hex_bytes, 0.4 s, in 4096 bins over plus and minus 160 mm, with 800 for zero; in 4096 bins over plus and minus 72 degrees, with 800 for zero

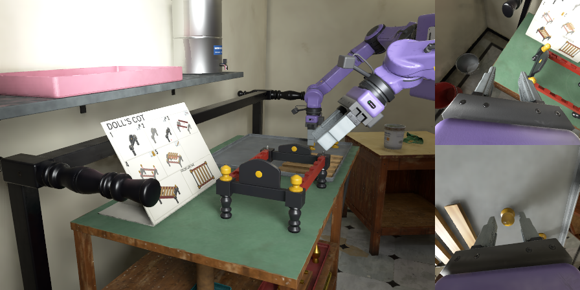R 421 402 1637, 0 100 0, 42 0 91, 48. L 213 177 746, -70 71 6, 9 0 100, 50. Base. Camera 1204, 0 25 97, 100 1 0

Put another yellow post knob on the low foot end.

7FF8008528008008007C8800800800800800800771800800800
